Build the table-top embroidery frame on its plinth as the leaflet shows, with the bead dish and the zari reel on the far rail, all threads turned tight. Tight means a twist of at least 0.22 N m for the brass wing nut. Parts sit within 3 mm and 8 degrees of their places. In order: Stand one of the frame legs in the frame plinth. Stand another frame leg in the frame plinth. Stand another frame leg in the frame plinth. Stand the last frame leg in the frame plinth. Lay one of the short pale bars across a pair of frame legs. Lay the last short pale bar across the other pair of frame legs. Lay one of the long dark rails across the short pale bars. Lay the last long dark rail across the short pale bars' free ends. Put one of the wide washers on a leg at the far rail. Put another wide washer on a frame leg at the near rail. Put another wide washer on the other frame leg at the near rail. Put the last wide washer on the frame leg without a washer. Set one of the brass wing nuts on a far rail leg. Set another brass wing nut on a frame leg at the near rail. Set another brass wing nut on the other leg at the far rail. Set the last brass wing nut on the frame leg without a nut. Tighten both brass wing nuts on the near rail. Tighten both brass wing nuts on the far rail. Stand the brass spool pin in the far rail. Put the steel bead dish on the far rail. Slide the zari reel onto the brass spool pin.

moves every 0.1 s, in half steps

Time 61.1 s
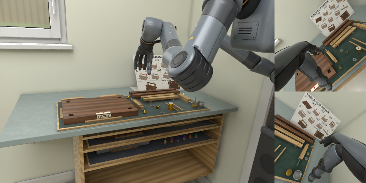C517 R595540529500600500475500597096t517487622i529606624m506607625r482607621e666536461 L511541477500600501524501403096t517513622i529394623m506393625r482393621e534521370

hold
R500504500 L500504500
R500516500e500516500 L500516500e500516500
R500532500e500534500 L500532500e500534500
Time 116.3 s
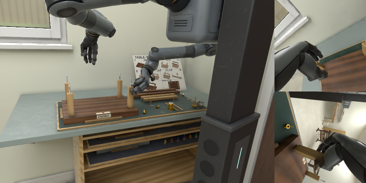C517 R496571487420553472536505407020t517527623i525564625m506564624r486543557e608514531 L442536496500600500559500419045t517484624i526423624m506423624r487460566e450478385

R500520500
R500512500
hold
hold
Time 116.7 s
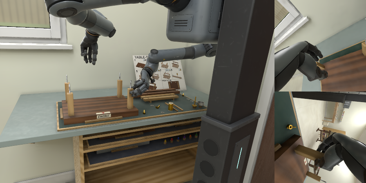C517 R496574487420553472536506407020t516527623i525564625m506564624r486543557e607515530 L442536496500600500559500419045t517484624i526423624m506423624r487460566e450478385

R500504500
Rt502518495i499490497m500493497
Rt501506499i500497499m500497499
Rt500499500i500501500m500501500
Rt500499500i500501500m500501500
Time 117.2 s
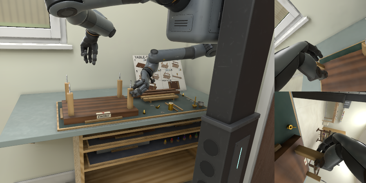C517 R496574487420553472536506407024t516525624i525565625m506565624r486543557e607515530 L442536496500600500559500419045t517484624i526423624m506423624r487460566e450478385

R500504500t500499500i500502500m500502500
Rt501498500i500502500m500502500
Rt501495500i501506500m500506500r500499502
Rt501491500i501510500m500511500r500499505
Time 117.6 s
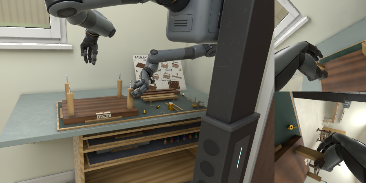C517 R496574487420553472536505407032t517521624i526570625m506569624r487542558e607515530 L442536496500600500559500419045t517484624i526423624m506423624r487460566e450478385

Rt500494500r500499505
Rr500499505
Rr500499505
Rr500499504
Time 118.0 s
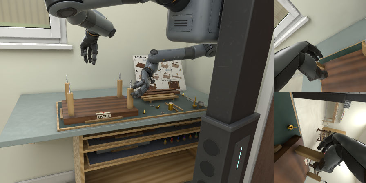C517 R496574487420553472536505407044t517517624i526577625m506577624r487541565e607515530 L442536496500600500559500419045t517484624i526423624m506423624r487460566e450478385

Rr500499503
hold
hold
R523484508
R543472514
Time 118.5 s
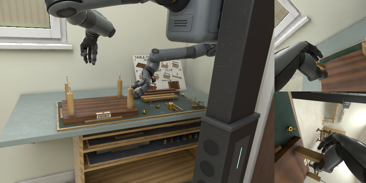C517 R499572488420553472536506407044t517516624i526577625m506577624r487540567e609515531 L442536496500600500559500419045t517484624i526423624m506423624r487460566e450478385

R535478511
hold
R500498500
hold
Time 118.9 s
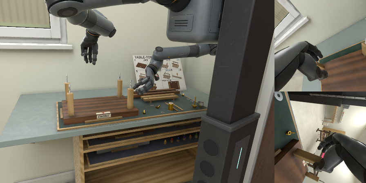C517 R502570489420553472536505407044t517516624i526577625m506577624r487540567e614513532 L442536496500600500559500419045t517484624i526423624m506423624r487460566e450478385

hold
hold
R502504499 L503504501
R502518499e500512504 L502516499e500518500
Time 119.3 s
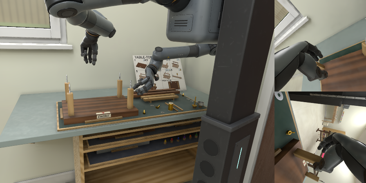C517 R502571489420553472536506407044t517516624i526577625m506577624r487540567e613513532 L442536496500600500559500419045t517484624i526423624m506423624r487460566e450479385

R502536499e500530504 L500534500e500534500
R498548501e500544500 L498548501e500544500
R498550501e499546498 L498550501e500546500
R501548502e499544498 L500548500e500546500
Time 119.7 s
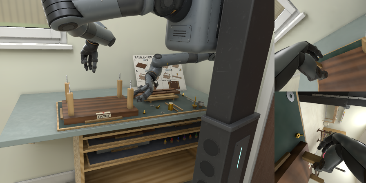C517 R502582489420553472536505407044t517516624i526577625m506577624r487540567e613521532 L442547496500600500559500419045t517484624i526423624m506423624r487460566e450487385

R501538502e501540502 L502538499e500540500
R500522500e502532506 L502522499e497528499
Re502514504
hold
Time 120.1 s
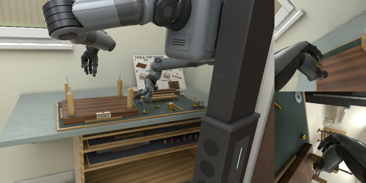C517 R502585489420553472536505407044t517516624i526577625m506577624r487540567e613528533 L442550496500600500559500419045t517484624i526423624m506423624r487460566e450493385

hold
hold
hold
R511478511501508497500 L522488510500502500500t500498500
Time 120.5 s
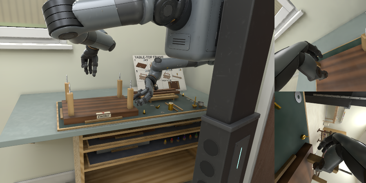C517 R502585489420553473535505407044t517516624i526577625m506577624r487540567e613527532 L443551496500600500559500419044t517484624i526423624m506423624r487460566e450493385

R525456522503516492500 L549476523500504500500t500493499i500503500m500502500r500500499
R549448544505526485500 L578478536500506500500t500498499i500501500m500501500r500500501
R570452562504534479500 L603488548500508500500t500494499i500503500m500503500r500500499
R581462574501540478500 L616498553500508500500t500502500i500501500m500501500r500500501
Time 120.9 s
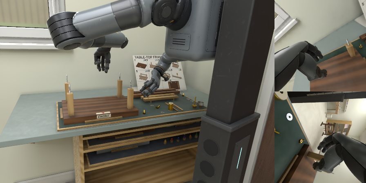C517 R514575500423564491515505401044t517516624i526577625m506577624r487540567e627517536 L461547504500600500555500417037t517478623i526425624m506425624r487460566e449501393

R584470580501540476500e589418506 L617506555500508500500
R585476583499540477500e581412501 L619512556500508500500
R586480585499540477500e573410493 L619516556500508500500e521556602
R587484587496540476500 L618522554500508500500e528548603
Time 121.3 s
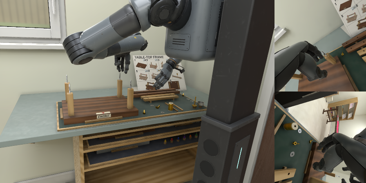C517 R533570519437576512486504401044t517516624i526577625m506577624r487540567e645499536 L486550516500600500550500414039t517481623i526426624m506425624r487460567e452515414

R586486585494538476500 L618524552500508500500e538544599
R587488587493538479500 L618530552500508500500e547542595
R587488587491540480500 L616534553502508499500e556534591
R587490587489538479500 L613538552502506499500e559530584
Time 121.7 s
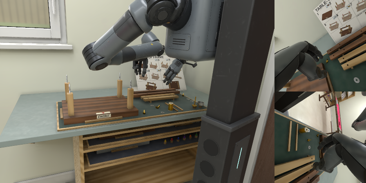C517 R553568538455586523458503409044t517516624i526577625m506577624r487540567e654481532 L511557528500600500546500411039t517481623i526426624m506425624r487460567e462523435

R585492588489538479500 L612544550501508497500e566526579
R585494588488538481500 L609552547501508497500e568522569
R586494590486538482500 L605560547502508499500e571518561
R588496591484540483500 L594574543502506499500e571518550
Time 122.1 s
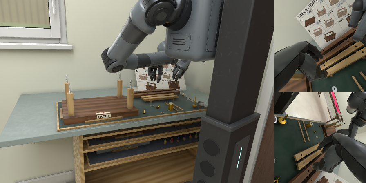C517 R572567558475594524435502424044t517516624i526577625m506577624r487540567e657469528 L534568538500600500541500409039t517481623i526426624m506425624r487460567e477528451

R588498589482540484500 L579580538502506499500e565516536
R586496590480540484500 L554582525e551516518
R586496592480540484500 L529574512501504497500e532514504
R586498590479540487500 L510546502
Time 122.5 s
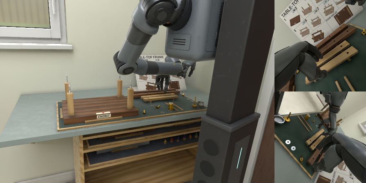C517 R591566577491598515415500447044t517516624i526577625m506577624r487540567e657467528 L545584543500600500538500408039t517481623i526426624m506425624r487460567e488531456

R585500588477542488500 L500518500
R576502581478542490500
R563502567480536493500
R538500538488522497500
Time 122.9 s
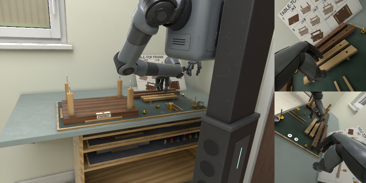C517 R607567593499600500404499473044t517516624i526577625m506577624r487540567e656474531 L545585543501600500538500407039t517481623i526426624m506425624r487460567e489531456

hold
hold
hold
hold
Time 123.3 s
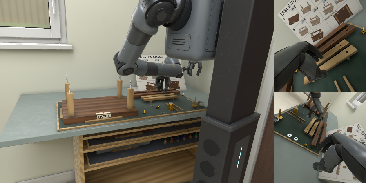C517 R607566593499600500403499474044t517516624i526577625m506577624r487540567e655475531 L545585543501600500538500407039t517481623i526426624m506425624r487460567e489531456

hold
L501520502
L498538501
L497540499
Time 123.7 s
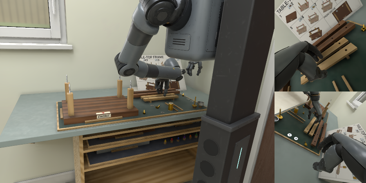C517 R607567593499600500403499474044t517516624i526577625m506577624r487540567e655475531 L545590543501600500538499408039t517481623i526426624m506425624r487460567e490532455

L499532498
L501520497501500502500
L502510495
L502504495
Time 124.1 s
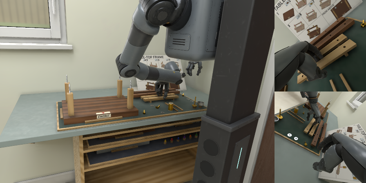C517 R607567593499600500403499474044t517516624i526577625m506577624r487540567e655475531 L545594543500600500538500408040t517481623i526425624m506425624r487460567e491533455

L501504493
L503506492i500499500
L504510490
L502514490
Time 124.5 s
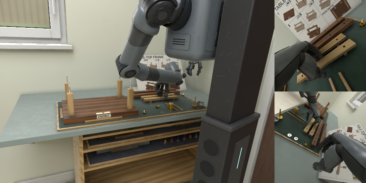C517 R607566593499600500403499474044t517516624i526577625m506577624r487540567e655475531 L546595541500600501538501408041t517481623i526424624m506424624r487460567e491534454

L503518492m500501501
L500516496i500501500
hold
Lm500499500
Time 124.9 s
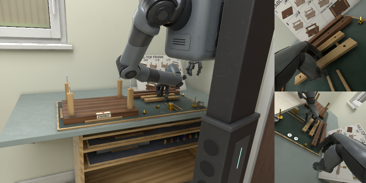C517 R607567593499600500403499474044t517516624i526577625m506577624r487540567e655475531 L546597540500600501538500408040t517481623i526425624m506426625r487460567e491535453

hold
Lm500499500
R500500500
Lt500497500i500503500m500504500
Lt500491500i499509500m500510500
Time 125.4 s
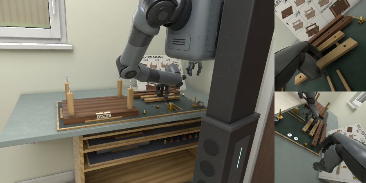C517 R607567593499600500403499474044t517516624i526577625m506577624r487540567e655475531 L546597541500600500538500408037t517480623i526426624m506427625r487460567e491535453

Lt500489500i499511500m500512500
Lt500491500i499510500m500506500
Lt500501500i500501500
Lt501489497i500505498m500506497r500500498
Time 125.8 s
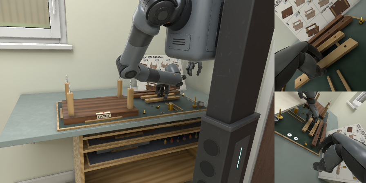C517 R607567593499600500403499474044t517516624i526577625m506577624r487540567e655475531 L546597541500600500538500408026t517476624i525433625m506434625r487460567e491535453

Lt502478493i499510497m500511495r500500497
Lt503471490i499513496m500514494r500500497
Li499513496r500500497
Lt503472490i499515496m500516494r500500497
